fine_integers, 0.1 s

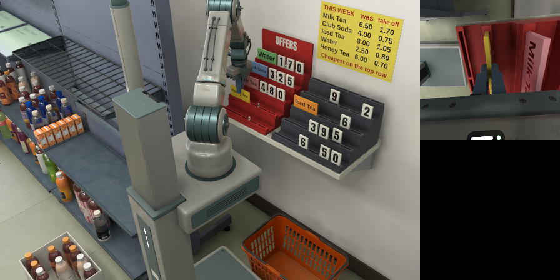R 493 353 108, 0 0 -100, 100 8 0, 5. Base. Camera -551 -884 1016, 46 67 -58, 79 -61 -7
49288,35260,10819,-21340,-23048,-21,477,0,0,0

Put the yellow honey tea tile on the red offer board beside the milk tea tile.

49293,35278,10802,-21340,-23044,-39,2477,13,0,3
